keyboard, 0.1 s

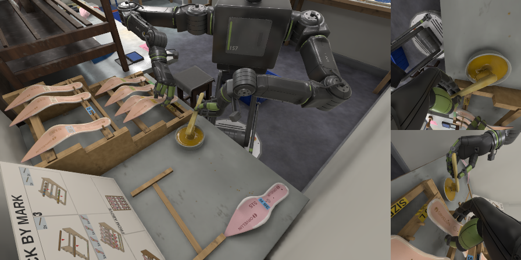R -142 482 590, -39 84 -38, 70 0 -71, 40, tips 17 18 125, 21 73 125, 4 73 127, -10 40 66, -22 39 60. L 3 491 540, -91 34 25, -40 -88 -26, 3, tips 14 -41 122, 19 -58 126, 4 -61 125, -13 -60 120, -28 -64 109. Base. Camera 1387, -1 75 67, 100 1 0

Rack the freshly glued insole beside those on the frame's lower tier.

R> x15 L> r2 x3
